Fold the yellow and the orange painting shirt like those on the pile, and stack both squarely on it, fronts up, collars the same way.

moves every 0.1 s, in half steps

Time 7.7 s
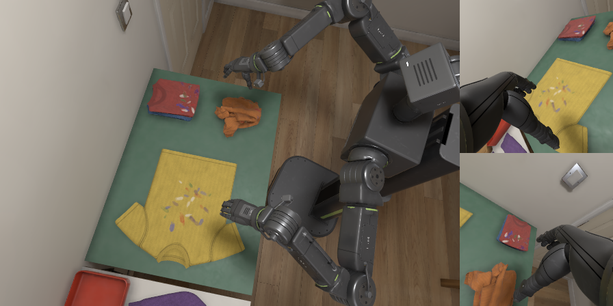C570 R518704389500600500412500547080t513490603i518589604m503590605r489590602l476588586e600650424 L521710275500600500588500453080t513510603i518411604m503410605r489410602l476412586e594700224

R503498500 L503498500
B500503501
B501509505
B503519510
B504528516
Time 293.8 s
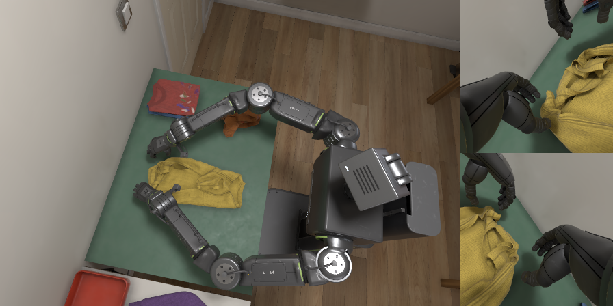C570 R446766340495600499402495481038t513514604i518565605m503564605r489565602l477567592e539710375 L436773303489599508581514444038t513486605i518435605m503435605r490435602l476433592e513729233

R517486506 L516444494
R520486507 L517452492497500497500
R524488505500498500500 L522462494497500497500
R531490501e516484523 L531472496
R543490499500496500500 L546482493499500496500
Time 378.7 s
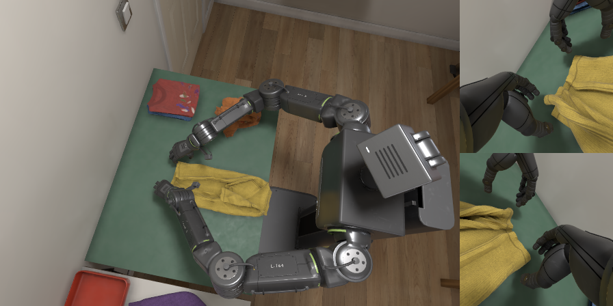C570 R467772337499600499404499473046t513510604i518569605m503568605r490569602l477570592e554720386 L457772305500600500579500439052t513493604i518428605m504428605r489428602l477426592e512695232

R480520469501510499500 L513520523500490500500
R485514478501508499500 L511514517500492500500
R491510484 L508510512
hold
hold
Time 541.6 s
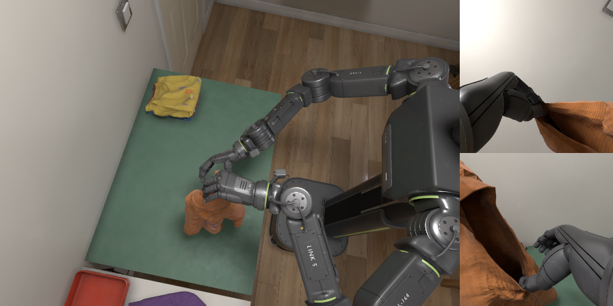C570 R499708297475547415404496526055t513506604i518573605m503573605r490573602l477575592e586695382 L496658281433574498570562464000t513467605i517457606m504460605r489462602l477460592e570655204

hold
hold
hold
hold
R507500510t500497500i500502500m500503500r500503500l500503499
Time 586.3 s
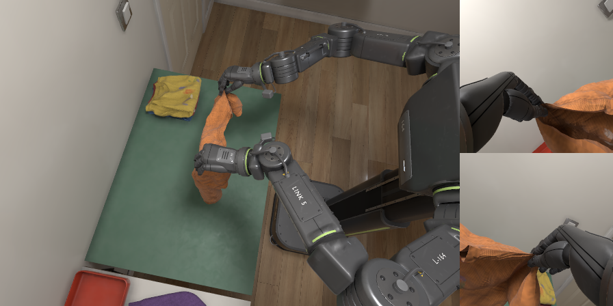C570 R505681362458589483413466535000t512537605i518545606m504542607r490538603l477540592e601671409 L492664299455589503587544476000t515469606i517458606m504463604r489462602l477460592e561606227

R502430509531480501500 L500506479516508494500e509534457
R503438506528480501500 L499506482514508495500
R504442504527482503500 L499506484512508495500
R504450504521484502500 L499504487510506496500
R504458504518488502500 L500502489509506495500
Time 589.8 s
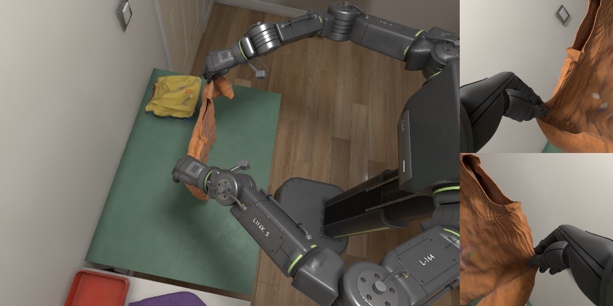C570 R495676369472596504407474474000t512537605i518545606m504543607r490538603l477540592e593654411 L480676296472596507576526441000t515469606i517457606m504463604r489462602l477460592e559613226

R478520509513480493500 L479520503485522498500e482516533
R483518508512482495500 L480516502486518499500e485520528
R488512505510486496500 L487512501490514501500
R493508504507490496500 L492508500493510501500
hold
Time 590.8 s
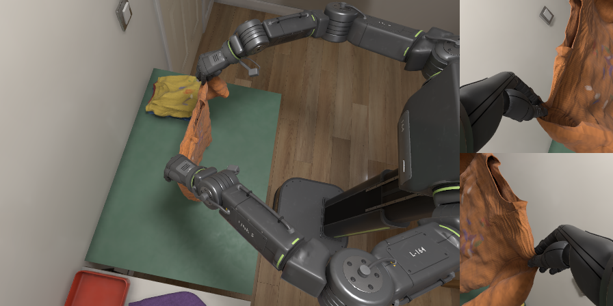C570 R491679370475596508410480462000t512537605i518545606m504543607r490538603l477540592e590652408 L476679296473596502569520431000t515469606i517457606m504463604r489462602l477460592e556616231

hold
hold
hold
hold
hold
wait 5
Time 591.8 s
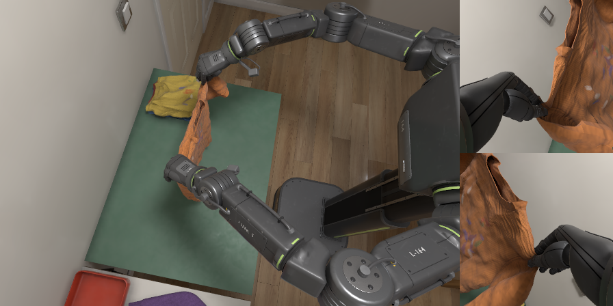C570 R491679370475596508410480462000t512537605i518545606m504543607r490538603l477540592e590652408 L476679296473596502569520431000t515469606i517457606m504463604r489462602l477460592e556616231

B504502500
B512505500
L501502499 B521508500
R493504498 B529511500
B536515501
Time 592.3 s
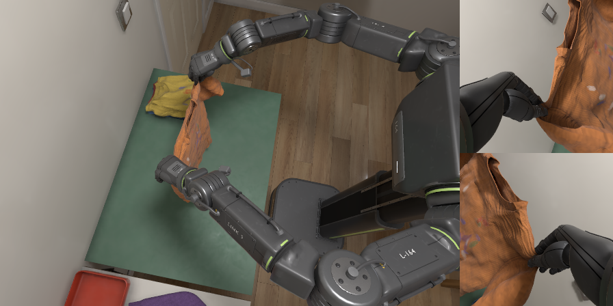C570 R483679369475596508410480462000t512537605i518545606m504543607r490538603l477540592e581652406 L469679295473596502569521431000t515469606i517457606m504463604r489462602l477460592e547617230

B541517501
B545518500
R506496497501500501500 B547519500
B547519500
B546519501
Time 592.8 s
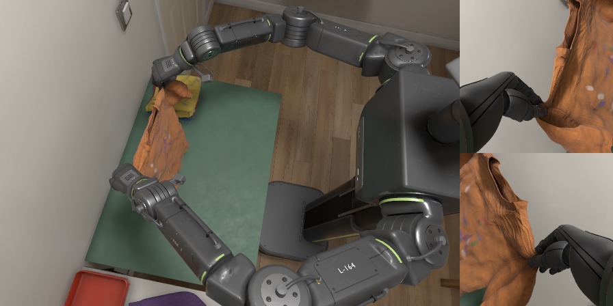C570 R456680363475596509410480462000t512537605i518545606m504543607r490538603l477540592e556652401 L442680289474596502569521431000t515469606i517457606m504463604r489462602l477460592e522616224

B544518501
B540516500
B533513500
B526510500
B518507500
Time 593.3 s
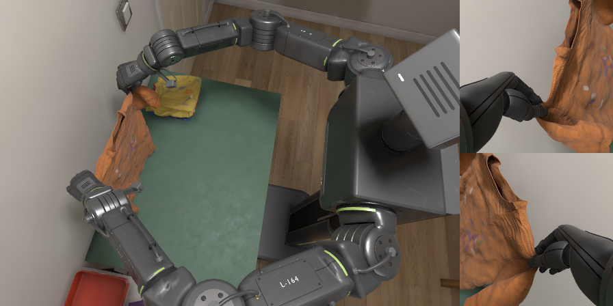C570 R434680358475596509410480462000t512537605i518545606m504543607r490538603l477540592e535652397 L420680284474596502569520431000t515469606i517457606m504463604r489462602l477460592e502616220

B510504500
hold
hold
hold
hold
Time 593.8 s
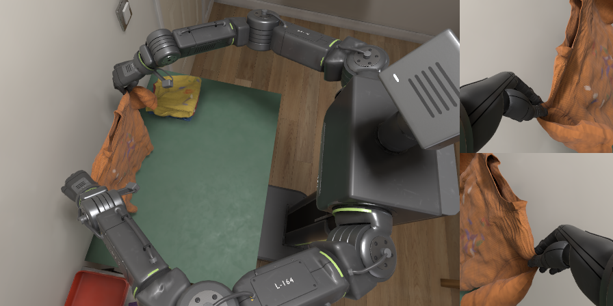C570 R433679358474596509410479462000t512537605i518545606m504543607r490538603l477540592e532652396 L419679284473596502569521431000t515469606i517457606m504463604r489462602l477460592e499616219

hold
R500500500
hold
hold
hold
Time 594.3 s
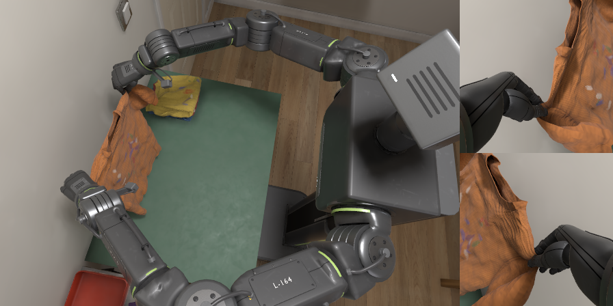C570 R433680358475596509410480462000t512537605i518545606m504543607r490538603l477540592e532652396 L418680284474596502569520431000t515469606i517457606m504463604r489462602l477460592e499616219

L506498500
R504500499 L506500500
R507506499500502500500 L510506499500498500500
R514512498497504500500 L517512498501496499500e500514492
R526520495497508500500 L526520495503492497500e502520485
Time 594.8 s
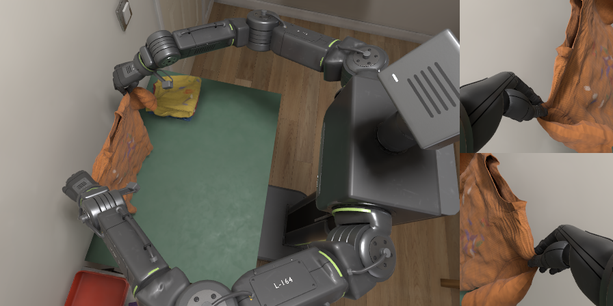C570 R434681358475596508409480463000t512537605i518545606m504543607r490538603l477540592e532653396 L419680284474596502570521432000t515469606i517457606m504463604r489462602l477460592e499617219

R533526494497510500500 L533526494503490497500
R539530492496508498500 L539532492
R540532493496506498500 L539534492501494499500
R538532495 L539534492503496497500
R538532495497502500500 L539532492
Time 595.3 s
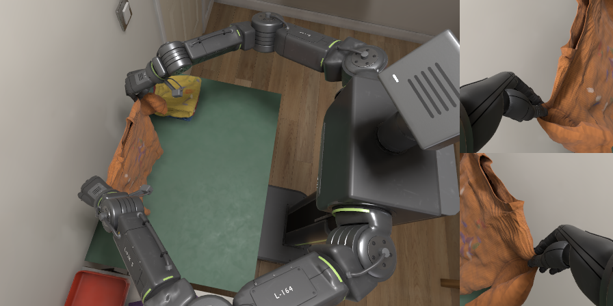C570 R441687356476597507407479469000t512537605i518545606m504543607r490538603l477540592e537658400 L426687283475597502574521436000t515469606i517457606m504463604r489462602l477460592e500621214

R538530495496500498500 L539530492
R540530493 L540530493501500499500
R540530493 L541530492
R540530493499500499500 L541530492503500497500
R541530492497500500500 L543530491
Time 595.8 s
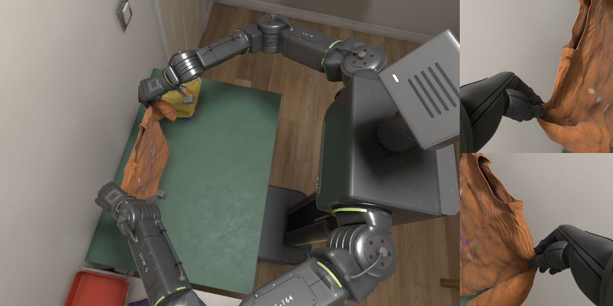C570 R448694355476597505407479469000t512537605i518545606m504543607r490538603l477540592e543662403 L434694281476597504574521437000t515469606i517457606m504463604r489462602l477460592e502627208

R543530493 L543532491503500497500
R543530493496500498500 L543532491
R543532493 L543532491503500497500
R543532493 L543532491
R544532492496498498500 L543532491503500497500
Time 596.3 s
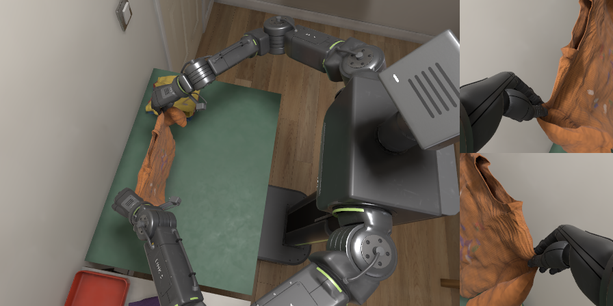C570 R457701353477597503407479470000t512537605i518545606m504543607r490538603l477540592e549666405 L443701279478597506575521437000t515469606i517457606m504463604r489462602l477460592e506633202

R547534492 L546534491
R550536492496500498500 L549536491503502497500
R554538491496500498500e532512511 L553538490504500496500e516526479
R556540490494500497500 L554540488504500496500e518528481
R558542490494500497500 L559544487504500496500e521528478
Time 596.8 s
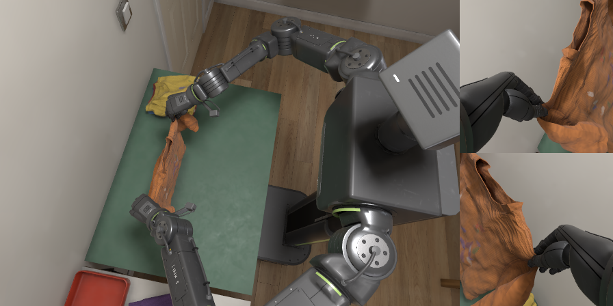C570 R467709351478598500407479470000t512537605i518545606m504543607r490538603l477540592e556669408 L453708277480598508575521438000t515469606i517457606m504463604r489462602l477460592e509639197

R557542491493500498500 L559544487504500496500
R557542491493500498500 L557542488504500496500
R553538492493500498500 L553538490504500496500
R547534492 L547534492504502496500
R540528493496500498500 L539530492
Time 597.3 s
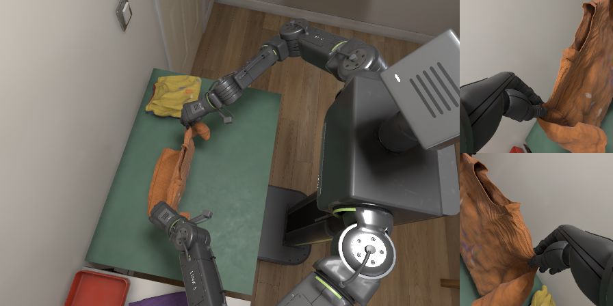C570 R478717349479598496407479471000t512537605i518545606m504543607r490538603l477540592e564672410 L464717275483598512576521438000t515469606i517457606m504463604r489462602l477460592e514645193

R529522496 L530522494503500497500
R520514498 L520514495
hold
R507502499 L506502497
hold
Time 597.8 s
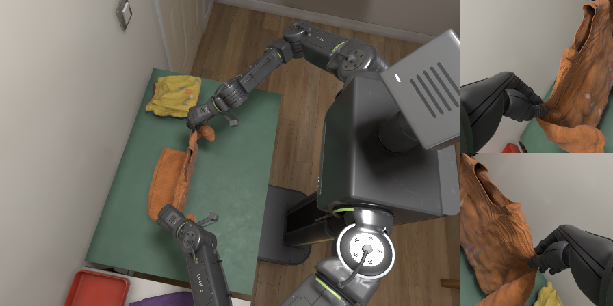C570 R482720348480598495406479472000t512537605i518545606m504543607r490538603l477540592e567673410 L468720274484598513576521439000t515469606i517457606m504463604r489462602l477460592e516648192

hold
hold
L503498500
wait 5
R501498501 L500498500
R499498501 B498500500
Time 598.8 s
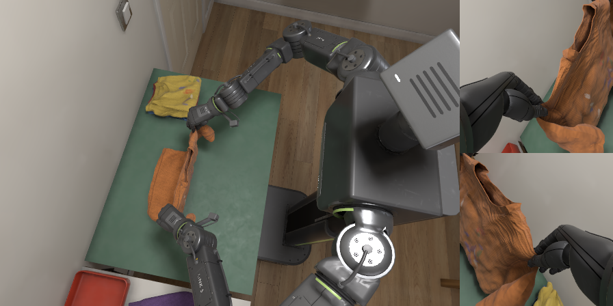C570 R482721348480598495406479472000t512537605i518545606m504543607r490538603l477540592e567674410 L468720274484598513576521439000t515469606i517457606m504463604r489462602l477460592e516648192

R494498503 L496500501 B497500500
R494498503 L494498500 B496500500
R491498502 L490498501 B495500500
R489500502 L486498502 B493500500
R484500504 L484500504 B492500500
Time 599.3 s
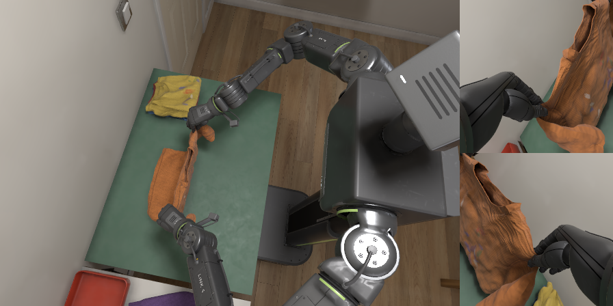C570 R482721348480598495406479472000t512537605i518545606m504543607r490538603l477540592e568673409 L468721274484598513576521439000t515469606i517457606m504463604r489462602l477460592e518648192

R481498503 L483498502 B491500500
R479498503 L480498502 B490500500
R476498503 L476498503 B489500500
R474498505 L473498503 B488500499
R471498507 L471498504 B487500499
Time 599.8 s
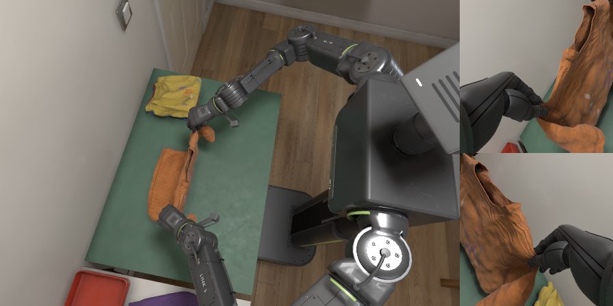C570 R483721348480598495406479472000t512537605i518545606m504543607r490538603l477540592e570674406 L468721274484598513576520438000t515469606i517457606m504463604r489462602l477460592e521647193

R470498509 L470498506 B486500500
R469498507 L469498507 B486500500
R467498506 L467498506e478492526 B485500500
R464498506500498500500 L464498506e478490526 B484500500
R463498507 L462498505e479490525 B484500500
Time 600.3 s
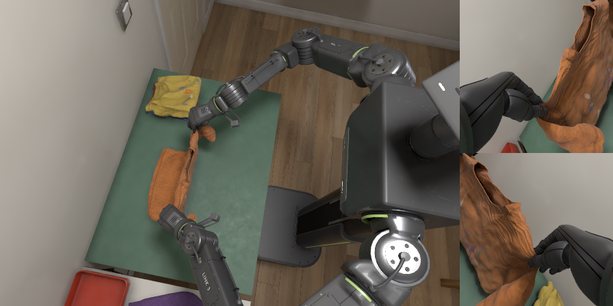C570 R483721348480598494406479472000t512537605i518545606m504543607r490538603l477540592e573673403 L469721274484598513576521438000t515469606i517457606m504463604r489462602l477460592e525646196

R463498510 L463498507e478492529 B484500500
R461498508 L460498507e479490527 B483500500
R460498507 L461498508e477492532 B483500500
R461498508 L462498505e479490530 B483500499
R460496507 L461496508e477490534 B483500499
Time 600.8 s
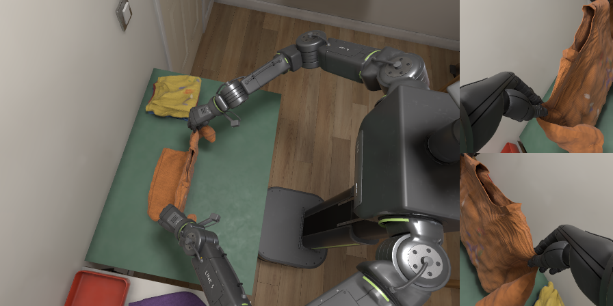C570 R483721348480598494407479471000t512537605i518545606m504543607r490538603l477540592e576672398 L469721274484598513576521438000t515469606i517457606m504463604r489462602l477460592e529644200

R461498508 L460498507e477490537 B483500500
R461498508 L460498507e479492536 B483500500
R461498508e467488482 L462498505e478490539 B483500500
R461498508 L463498507e480492537 B484500500
R463496507 L464496506e480486540 B484501500
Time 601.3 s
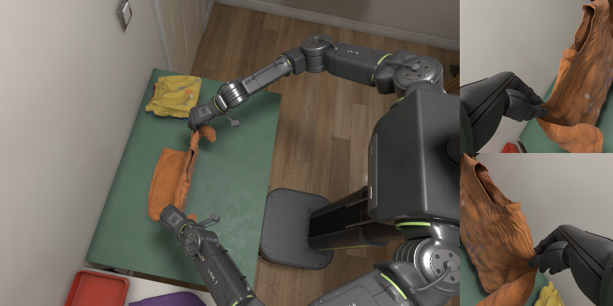C570 R483721348480598494407479471000t512537605i518545606m504543607r490538603l477540592e579670393 L469721274484598513576520438000t515469606i517457606m504463604r489462602l477460592e534642206

R466498507 L466498507e478488544 B485501499
R466498504 L466498504e480484546 B485500499
R467498506 L467498503 B486499500
R469498507 L470498506 B487500500
R473496509 L473498506 B488500500
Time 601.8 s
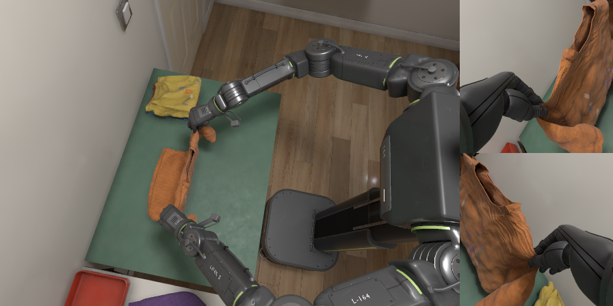C570 R483721348480598494406479471000t512537605i518545606m504543607r490538603l477540592e581669388 L469721274484598513576521438000t515469606i517457606m504463604r489462602l477460592e538639212

R474498505 L473498506 B488500500
R477498505 L476498503 B489500500
R479498503 L480496502 B491500500
R481496503 L483496502 B492500500
R484498504 L484498504 B493500500
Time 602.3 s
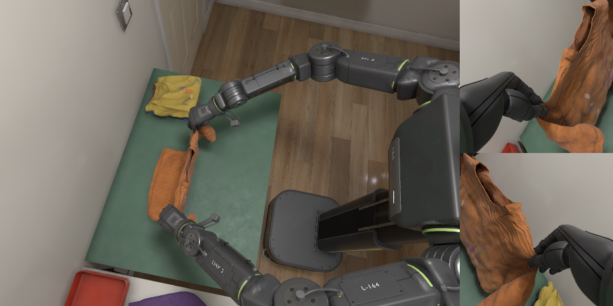C570 R483721348480598494406479471000t512537605i518545606m504543607r490538603l477540592e582667383 L469721274484598513576521438000t515469606i517457606m504463604r489462602l477460592e541637219

R489498502 L487498504 B494500500
R491498502 L491498502 B495500500
R494498500 L496498501
R497498500 B498500500
hold
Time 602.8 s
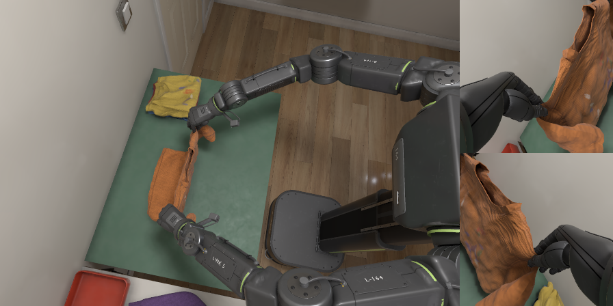C570 R483721348480598494406479471000t512537605i518545606m504543607r490538603l477540592e583667380 L468720274484598513576521438000t515469606i517457606m504463604r489462602l477460592e542636223

R501498501 L501500499
hold
hold
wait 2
L504496499
R504496499
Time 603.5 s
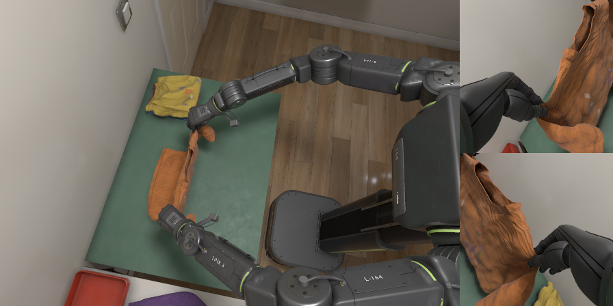C570 R482721348480598494406479471000t512537605i518545606m504543607r490538603l477540592e583667380 L468721274484598513576521438000t515469606i517457606m504463604r489462602l477460592e542636223

Re497508500 Le498500507
Re497516506 Le498502504
Re497524508 Le498504504
Re497526508 Le500502506
Re497526508 Le500504506
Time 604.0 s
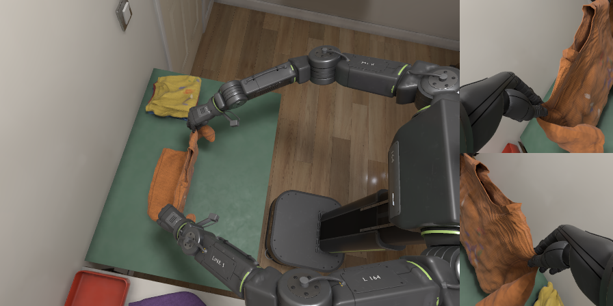C570 R482721348480598494406479471000t512537605i518545606m504543607r490538603l477540592e583670382 L468721274484598513576521438000t515469606i517457606m504463604r489462602l477460592e542637223

Re495524507 Le501506504
R503498500e495522507 Le501508501
Re496518501 L504500499
L504500499
hold
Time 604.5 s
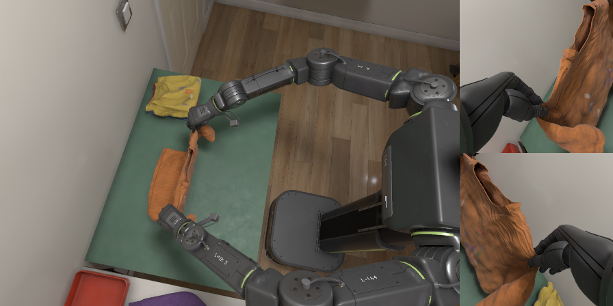C570 R482720348480598495406479471000t512537605i518545606m504543607r490538603l477540592e583674384 L468720274484598513576521438000t515469606i517457606m504463604r489462602l477460592e543637222

hold
hold
hold
R509504498 L509502498
R514508498 L514508498
R526516495500502500500 L523518495500498500500
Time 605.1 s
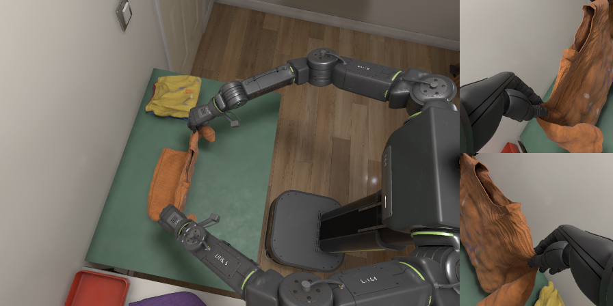C570 R483721348480598494406479471000t512537605i518545606m504543607r490538603l477540592e583675384 L469721274484598513576521438000t515469606i517457606m504463604r489462602l477460592e543638221

R533524494500504500500 L533526494500496500500
R544532492500506500500 L543534491500494500500
R550538489 L550540489500494500500
R557544488500506500500 L557544488
R560548488 L559548487500494500500
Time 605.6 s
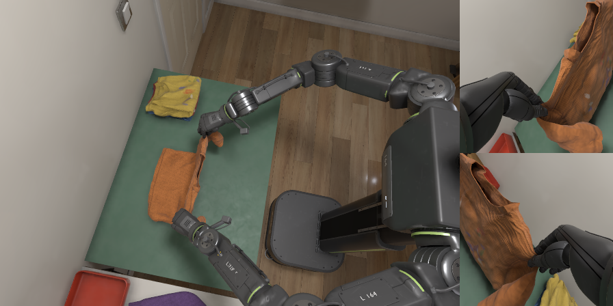C570 R493729346480598495405479475000t512537605i518545606m504543607r490538603l477540592e590680387 L478729272484598512578520441000t515469606i517457606m504463604r489462602l477460592e545645211

R563552489499506499500 L561550487
R563552489 L561550487501496501500
R561548490500504500500 L560548488501496501500
R558544490 L557544488
R557544488 L557542488
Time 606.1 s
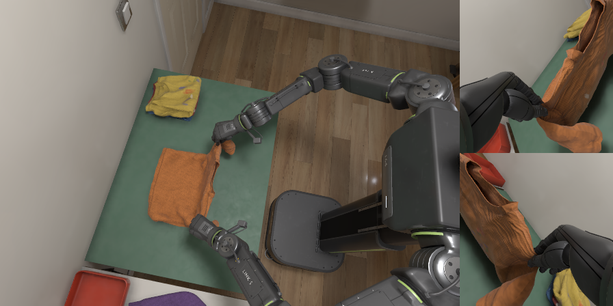C570 R505740344479598496405479478000t512537605i518545606m504543607r490538603l477540592e599688390 L490740270483598512580521444000t515469606i517457606m504463604r489462602l477460592e551657201

R557544488 L557542488
R558544490e536522507 L560544488e521538478
R561544490e538522509 L561546487
R564546487e541522506 L563546489
R566546489 L564546487
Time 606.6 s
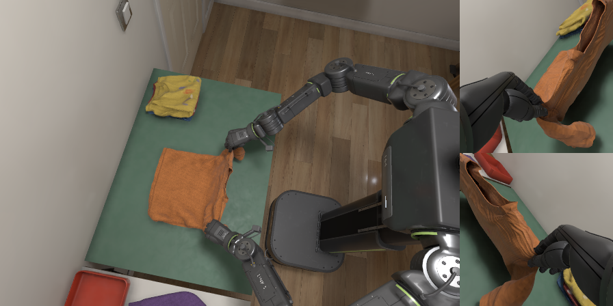C570 R517750342479598496405479478000t512537605i518545606m504543607r490538603l477540592e607693391 L503750267483598512580521444000t515469606i517457606m504463604r489462602l477460592e556666195

R563544489 L563544489
R560542488 L559542487
R553538490 L551538488
R544532492 L546532491
R534524496 L536524494
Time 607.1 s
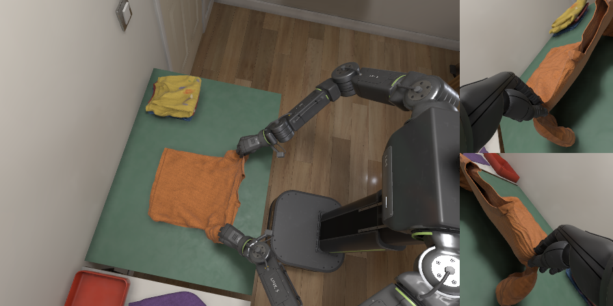C570 R528758339479598496405479478000t512537605i518545606m504543607r490538603l477540592e616698391 L514758265483598512580521444000t515469606i517457606m504463604r489462602l477460592e562673191

R524516497 L526516495
hold
R507502499
L504500499
hold
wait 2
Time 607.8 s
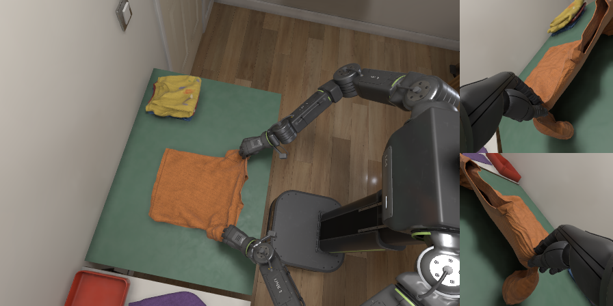C570 R531760339480598496405479478000t512537605i518545606m504543607r490538603l477540592e619699391 L516759265483598512580521444000t515469606i517457606m504463604r489462602l477460592e564675191

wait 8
R506514500 L503514500
R507528499 L504528499
R508540500 L507540499
R507540499 L506538497
R507528499 L506528497
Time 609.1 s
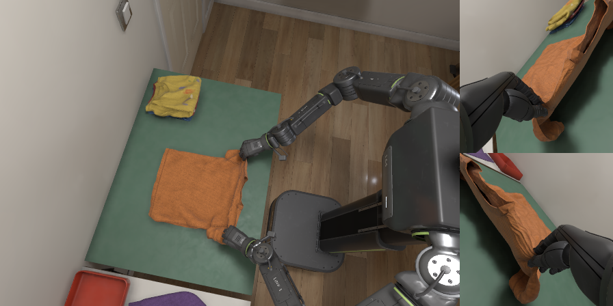C570 R532765339480598496405479478000t512537605i518545606m504543607r490538603l477540592e619701388 L517765265483598512580521444000t515469606i517457606m504463604r489462602l477460592e565679192

hold
hold
L503500500
hold
hold
B499500500
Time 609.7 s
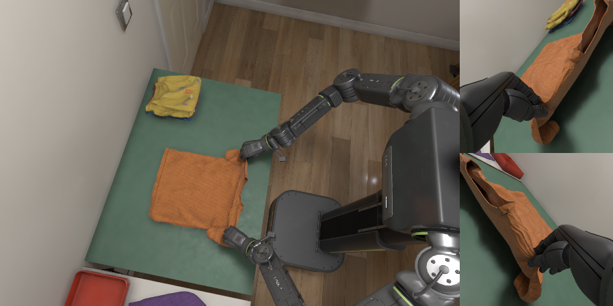C570 R532767339480598496405479478000t512537605i518545606m504543607r490538603l477540592e620702387 L517767265483598512580521444000t515469606i517457606m504463604r489462602l477460592e565681193

B492502499
B478505498
B463508498
B457509498
B461508498
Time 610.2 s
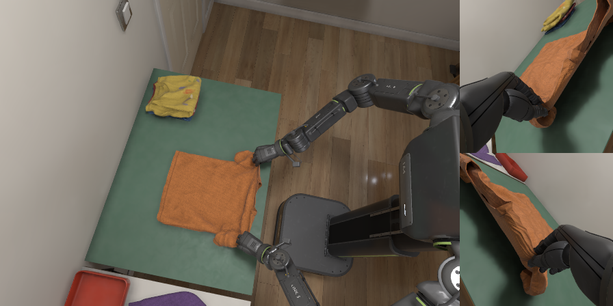C570 R548766333479598496405479478000t512537605i518545606m504543607r490538603l477540592e634702383 L533766259483598513579522443000t515469606i517457606m504463604r489462602l477460592e578681187

B473505498
R488506505499500499500
hold
hold
hold
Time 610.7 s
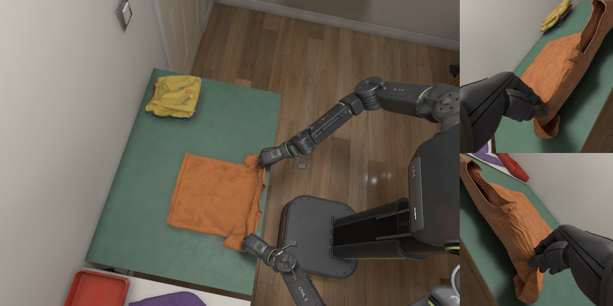C570 R550768332480598495404480479000t512537605i518545606m504543607r490538603l477540592e639702380 L535768259484598512579521443000t515469606i517457606m504463604r489462602l477460592e583681186

hold
hold
hold
hold
hold
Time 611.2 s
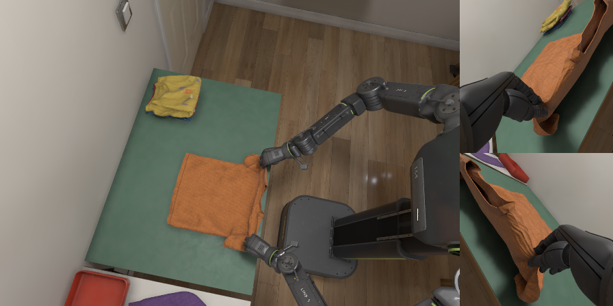C570 R551767332480598496405479479000t512537605i518545606m504543607r490538603l477540592e640702380 L536767258483598513579521443000t515469606i517457606m504463604r489462602l477460592e584681186

hold
R503498500
hold
hold
hold
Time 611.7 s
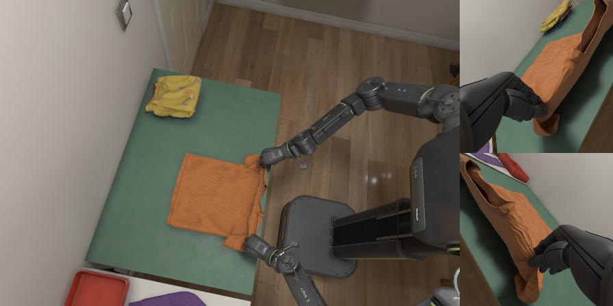C570 R551767332480598496405479479000t512537605i518545606m504543607r490538603l477540592e640702380 L536767258483598513579521443000t515469606i517457606m504463604r489462602l477460592e584681185

R499508501 L499508501500498500500
R497520503500502503500 L499520501501498501500
R494534505498502504500 L497534503501496504500
R493544507498504504500 L498544504503494506500
R494544505498504504500 L497542506
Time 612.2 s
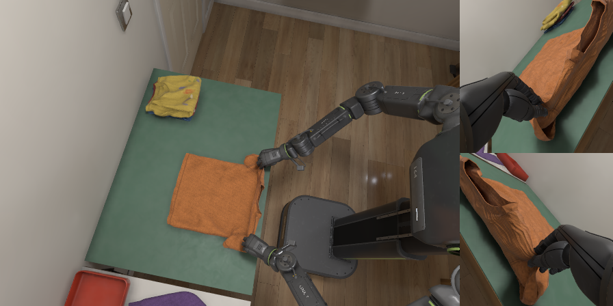C570 R550773332478597495405477480000t512537605i518545606m504543607r490538603l477540592e640705377 L535773259481597513580523445000t515469606i517457606m504463604r489462602l477460592e585685188

R494536505 L497536503501494504500
R498522504500502503500
L501510499
hold
L503500500500500500500
hold
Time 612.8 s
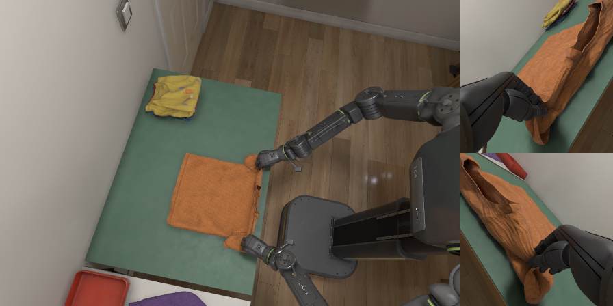C570 R549777333476597495405476482000t513537605i518545606m504543607r490538603l477540592e640707373 L535777259479597513581524447000t515469606i517457606m504463604r489462602l477460592e587690190

hold
R507500499500500506500 L504500499503500506500
R511502498498502513500 L511502498507498510500
R520504495496502522500 L520504495512498519500
R526504495494504529500 L526504493514496525500e551538488
